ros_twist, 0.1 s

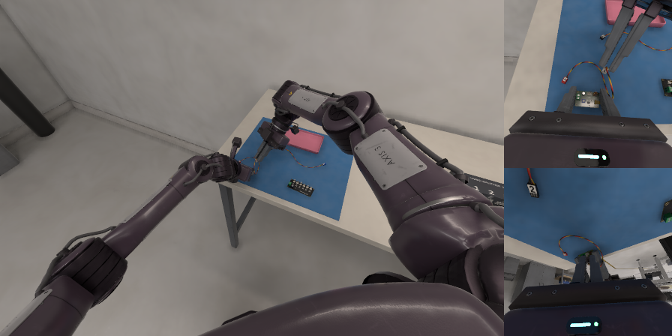R 625 -234 57, -15 58 -80, -97 -24 0, 7. L 616 -177 19, 45 -51 -74, -75 -66 0, 44. Camera 131 -28 631, 61 -22 -77, -34 -94 0

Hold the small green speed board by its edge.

right_twist: {linear: {x: -0.031, y: 0.112, z: -0.035}, angular: {x: 0.00, y: 0.00, z: 0.00}}
right_gripper: {position: 0.000}
left_twist: {linear: {x: -0.005, y: -0.005, z: 0.002}, angular: {x: -0.02, y: 0.08, z: -0.85}}
left_gripper: {position: 0.038}
